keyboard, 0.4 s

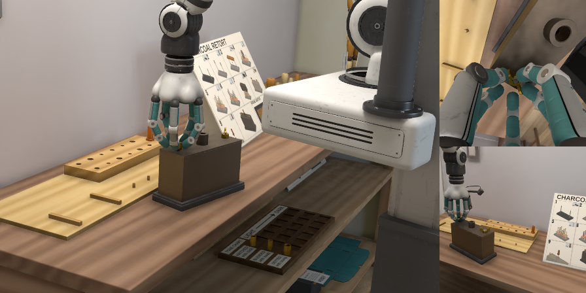R -67 439 1473, 0 100 0, 52 0 -85, 24, tips 0 -20 147, 20 -6 147, 13 16 146, -11 16 147, -20 -6 147. Base. Camera 580, 2 29 96, 100 -6 0

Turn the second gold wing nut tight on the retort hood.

> a1 w4 e46
